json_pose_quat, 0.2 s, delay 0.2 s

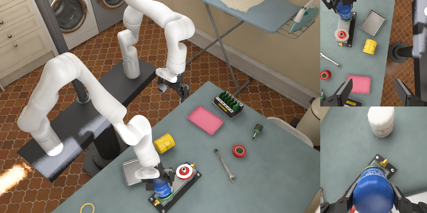R 685 -219 931, 34 -6 -94, -82 -50 -26, 67. L 540 77 1094, 1 -16 -99, -100 3 -1, 85. Camera 943 -514 1960, -38 47 -80, 81 58 -4
{"right": {"position": [0.685, -0.219, 0.931], "rotation": [0.060, -0.851, 0.495, -0.163], "gripper": 0.067}, "left": {"position": [0.540, 0.077, 1.094], "rotation": [0.054, 0.695, -0.714, 0.060], "gripper": 0.085}}

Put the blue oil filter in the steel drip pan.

{"right": {"position": [0.684, -0.219, 0.937], "rotation": [0.019, -0.946, 0.275, -0.171], "gripper": 0.058}}
